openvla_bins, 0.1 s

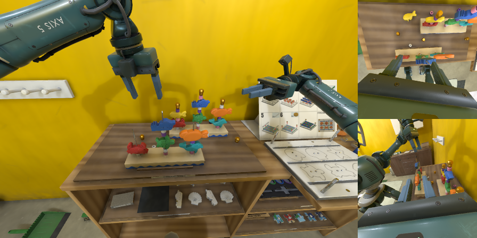R 246 -91 417, -97 23 -9, -20 -51 84, 27. L -100 -76 368, 12 71 69, 97 5 -22, 74. Base. Camera 410, 0 -86 -52

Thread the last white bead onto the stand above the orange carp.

128 128 128 128 128 128 63 123 131 140 109 136 131 164 128 128 128
